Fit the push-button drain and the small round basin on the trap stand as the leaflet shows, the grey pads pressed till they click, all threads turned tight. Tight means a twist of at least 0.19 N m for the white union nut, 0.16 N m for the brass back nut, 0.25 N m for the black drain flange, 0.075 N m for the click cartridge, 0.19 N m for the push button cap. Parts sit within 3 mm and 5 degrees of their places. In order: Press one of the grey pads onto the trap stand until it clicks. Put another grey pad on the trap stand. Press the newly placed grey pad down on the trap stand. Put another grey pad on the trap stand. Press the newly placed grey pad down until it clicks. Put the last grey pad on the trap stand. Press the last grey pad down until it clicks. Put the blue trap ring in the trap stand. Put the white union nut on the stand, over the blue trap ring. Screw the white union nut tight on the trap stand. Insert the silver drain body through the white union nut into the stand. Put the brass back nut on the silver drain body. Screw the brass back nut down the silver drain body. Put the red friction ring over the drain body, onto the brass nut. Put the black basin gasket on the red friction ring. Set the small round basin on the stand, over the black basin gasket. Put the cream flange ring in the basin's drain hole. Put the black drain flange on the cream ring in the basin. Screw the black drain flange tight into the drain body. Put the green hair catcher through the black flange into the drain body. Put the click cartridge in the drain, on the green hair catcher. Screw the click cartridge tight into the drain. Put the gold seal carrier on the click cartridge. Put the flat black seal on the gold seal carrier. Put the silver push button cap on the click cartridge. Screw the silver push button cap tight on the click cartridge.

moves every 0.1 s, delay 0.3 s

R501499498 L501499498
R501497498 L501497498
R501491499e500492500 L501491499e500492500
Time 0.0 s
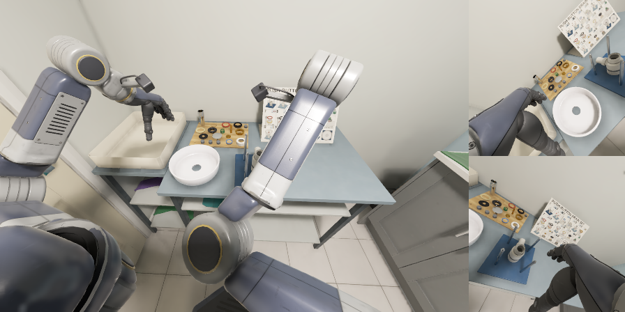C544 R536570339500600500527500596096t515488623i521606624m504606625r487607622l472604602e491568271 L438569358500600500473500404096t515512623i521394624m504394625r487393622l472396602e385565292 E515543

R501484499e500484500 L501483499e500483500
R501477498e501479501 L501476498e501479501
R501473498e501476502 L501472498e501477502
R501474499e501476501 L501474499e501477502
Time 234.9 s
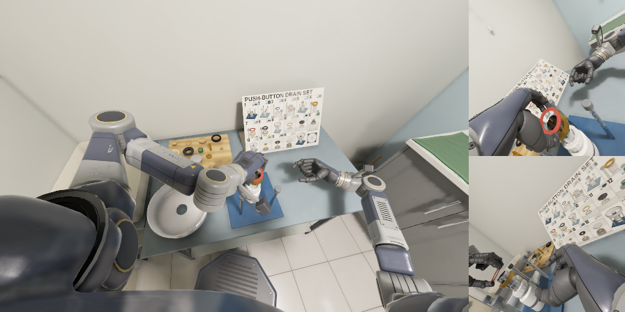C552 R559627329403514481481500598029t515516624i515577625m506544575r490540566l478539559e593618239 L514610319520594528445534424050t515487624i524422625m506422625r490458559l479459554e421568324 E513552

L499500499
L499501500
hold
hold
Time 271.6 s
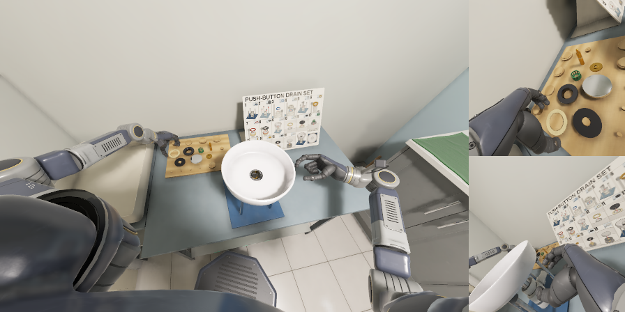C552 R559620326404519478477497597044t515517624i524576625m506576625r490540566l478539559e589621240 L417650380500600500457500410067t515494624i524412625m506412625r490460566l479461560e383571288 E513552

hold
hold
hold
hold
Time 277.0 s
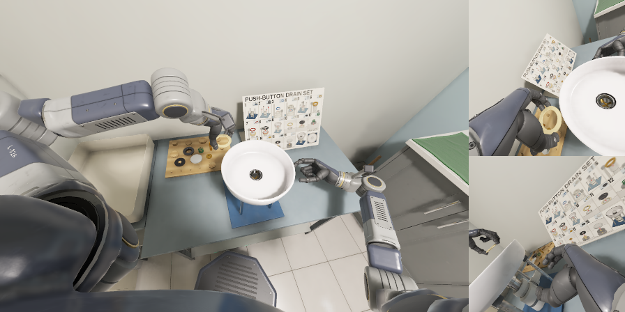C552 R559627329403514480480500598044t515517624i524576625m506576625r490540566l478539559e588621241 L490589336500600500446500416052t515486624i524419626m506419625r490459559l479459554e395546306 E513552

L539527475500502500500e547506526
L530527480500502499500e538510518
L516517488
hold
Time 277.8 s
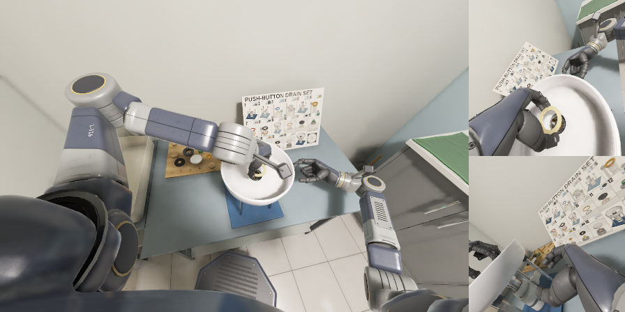C552 R559628329403514480480500598044t515517624i524576625m506576625r490540566l478539559e588621241 L516604320500600500441500419052t515486624i524420626m506420625r490458559l479459554e426547325 E513552

hold
hold
hold
hold
hold
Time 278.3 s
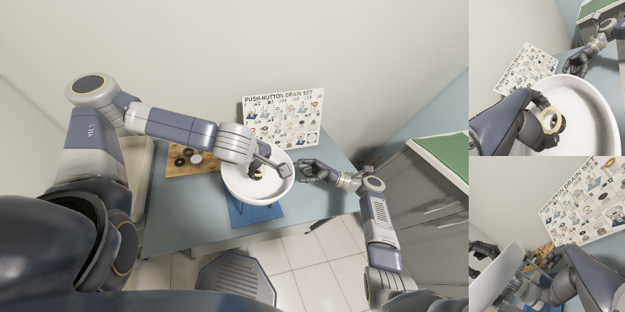C552 R559628329403514480480500598044t515517624i524576625m506576625r490540566l478539559e588621241 L516604320500600500441500419052t515486624i524420626m506420625r490458559l479459554e426547325 E513552

L498500499
hold
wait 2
L499510499
L499519500
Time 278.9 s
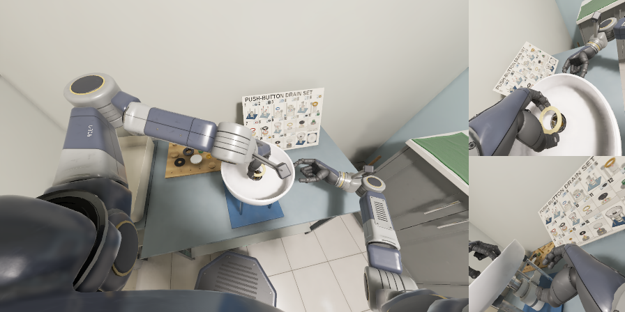C552 R559627329403514480480500598044t515517624i524576625m506576625r490540566l478539559e588621241 L515604320500600500441500419052t515486624i524420626m506420625r490458559l479459554e425547325 E513552

L499519500
L498514499
hold
L499501499
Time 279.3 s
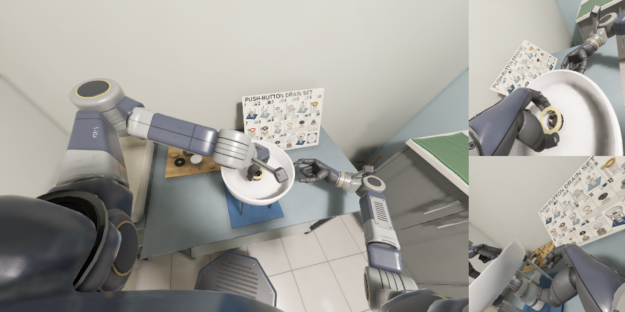C552 R559627329403514480480500598044t515517624i524576625m506576625r490540566l478539559e588621241 L515609320500600500441500419052t515486624i524420626m506420625r490458559l479459554e425550325 E513552

hold
hold
Lt500495500i500502500
Lt500498500i500501500m500501500
Lt500501500i500499500m500499500
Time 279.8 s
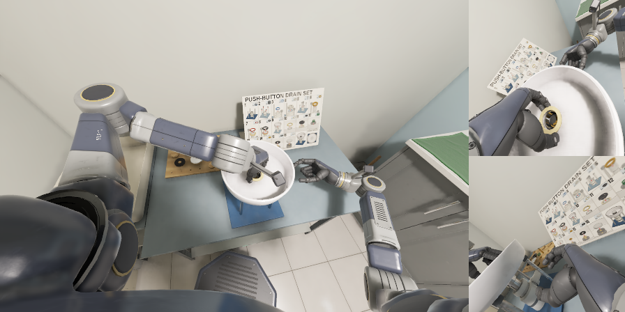C552 R559628329403514480480500598044t515517624i524576625m506576625r490540566l478539559e588621241 L515612320500600500441500419052t515487625i524420626m506420625r490458559l479459554e425552326 E513552

Lt500502500i500498500m500497500
Lt500503500i500496500m500496500
Lt500504500i500495500m500495500
Li500495500m500496500
Lm500496500
Li500498500
hold
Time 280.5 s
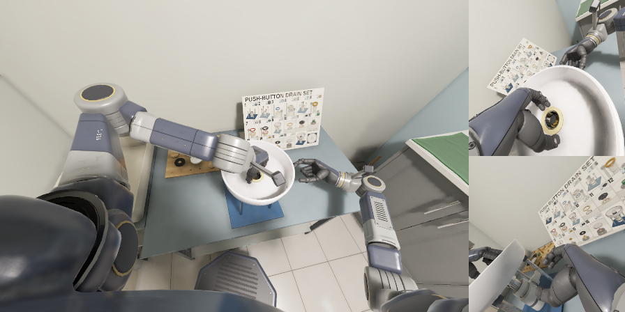C552 R559627329403514480480500598044t515517624i524576625m506576625r490540566l478539559e588621241 L515612320500600500441500419059t515490625i524416626m506416625r490458559l479459554e425552326 E513552

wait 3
Rt500497501i499505501m500496498 Li500501500
Rt500488502i497514502m499480487
Rt500478501i494520501m499472471
Rt500475498i494523498m500473458 Lm500500501
Rt500482497i494516497m501487464
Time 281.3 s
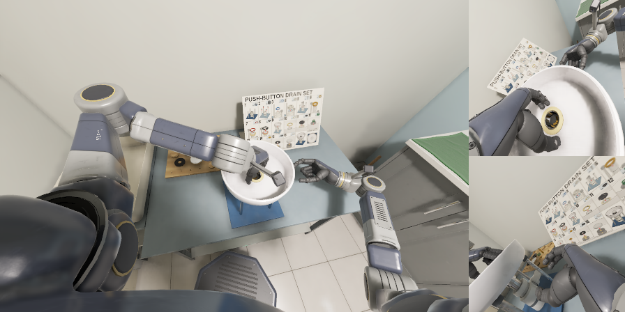C552 R559627329403514480480500598046t515516625i524579626m506574624r490540566l478539559e588621241 L515612320500600500441500419064t515492625i524413626m506413625r490458559l479459554e425552326 E513552

Rm501495482
Rm501498493
Rm500500496
Rt501504501i500496501 L499498499e498496500
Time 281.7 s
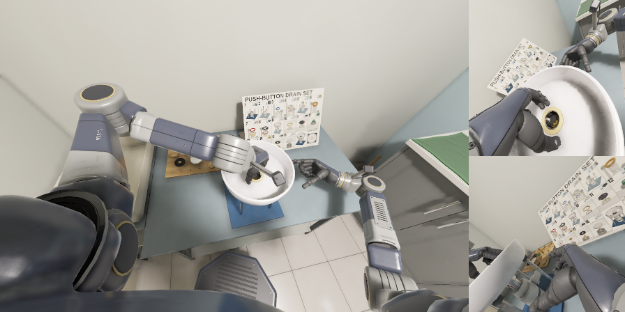C552 R559627329403514480480500598069t515490624i516604624m506544579r490540566l478539559e588621241 L515612320500600500441500419064t515492625i524414626m506413626r490458559l479459554e425552326 E513552

Rt501511501i500488501m500501498 L495487502500499500500e494489497
Rt500513501i499488501 L489474507500498500500t500503500i500498500m500498500r500500502l500501501e485485493
Rt500513500i500492499 L478467516500495500500m500498499r500500503e472484487
R499499499t500512500i500492499 L467465525500493500500t500502500m500499499r500499503l500500502e462484480
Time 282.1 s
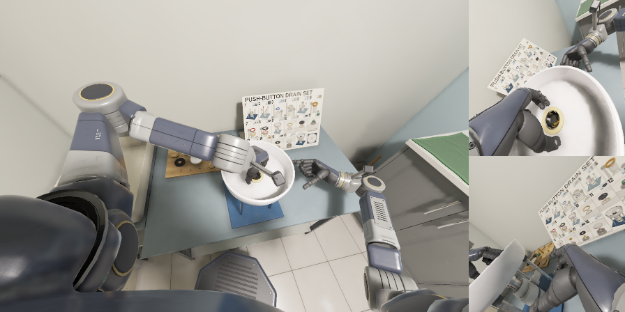C552 R559628329403514480480500598067t515490624i515600625m506544574r490540566l478539559e588621241 L515611320500600500442500419064t515492625i524414626m506413626r490458559l479459554e425552326 E513552

R499500499t500513500i500490500 L461468529500492500500r500500503l500500502e460489476
Rt500512500i500488500 L461473529500492500500e464503478
R499500499t500505500i500495500 L462484528500492500500r500500502l500500502e471518482
Rt501517498i502484498m500500498r500500498l501500498 L463496529500492500500r500500502e474518482
